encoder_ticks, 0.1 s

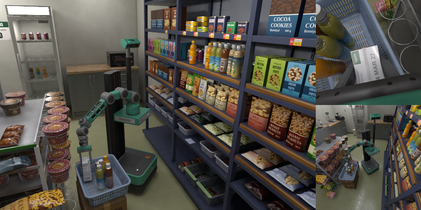R joints 107 62 18 50 -28 33 -41, -5 -671 640, 31 -33 -89, -74 -67 0, 57. Torso joints 421. Camera 1086 -1813 1698, -36 87 -35, 92 38 1
3271,2749,2254,2618,1730,2419,1584,57,421

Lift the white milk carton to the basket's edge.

3269,2771,2256,2607,1737,2407,1580,54,422
